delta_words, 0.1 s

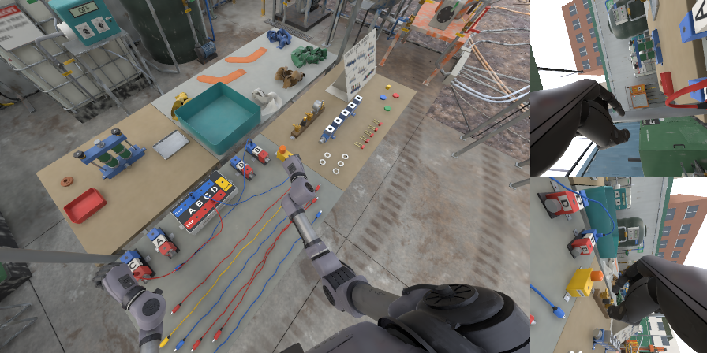R 143 731 434, 43 64 63, -68 -24 70, 13, tips 15 27 124, 22 66 126, 5 44 74, -11 40 66, -27 38 59. L -542 684 -36, -97 24 -7, 16 37 -92, 13, tips 15 -27 124, 22 -65 125, 5 -44 74, -11 -40 66, -27 -38 59. Base. Head -24 64. Camera 899, 0 90 45, 100 0 0

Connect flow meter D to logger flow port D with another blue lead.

R left 2 up 1 away 1 tipaway 0 close 1t500500500i500500500m500500500r500500499l500500499 L left 2 up 1 tipaway 0 close 1t499499500i500500501m500500500r500500500l500500499 B486494478
